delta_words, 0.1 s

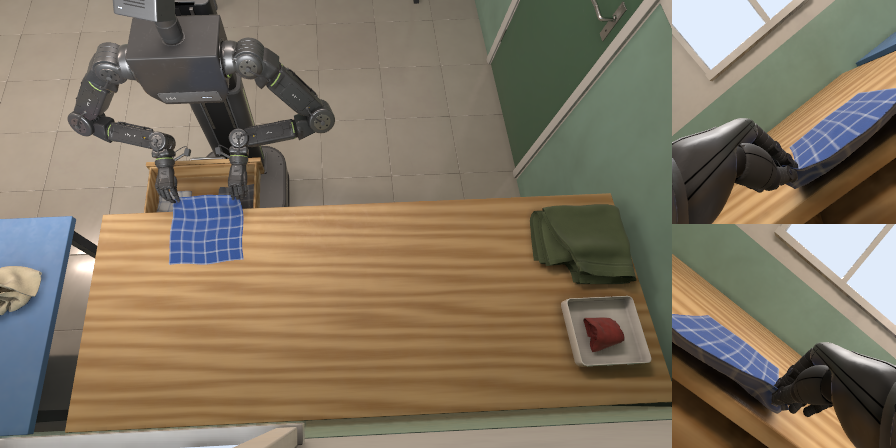R -568 1379 666, 12 87 -49, 4 -49 -87, 0, tips 12 36 105, 18 42 106, 4 45 107, -11 38 103, -24 40 92. L -360 1377 674, -8 86 -50, -3 50 87, 0, tips 13 -35 105, 19 -42 106, 3 -39 106, -11 -38 103, -24 -40 92. Base. Camera 2217, 0 92 38, 100 0 0

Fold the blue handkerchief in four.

R up 20 near 19 tipaway 6 tipright 1t503521492i499491496m500493496r500501500l500500500 L right 1 up 19 near 19 tipaway 6 cw 1 tipleft 2t502482493i498510496m501504497l500500500 B500500500
